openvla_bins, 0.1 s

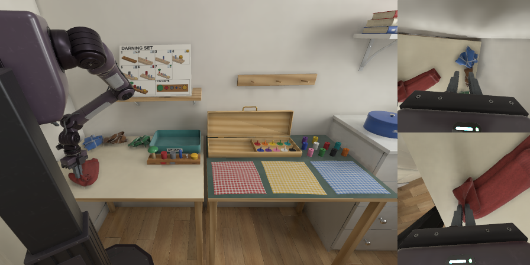R -616 218 936, -5 92 39, 25 -37 90, 6. L -793 -59 1023, 3 52 85, 1 -85 52, 22. Base. Camera 1482, -2 -88 -48

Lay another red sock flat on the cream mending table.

128 130 128 128 128 128 10 128 128 128 128 128 128 50 128 128 128
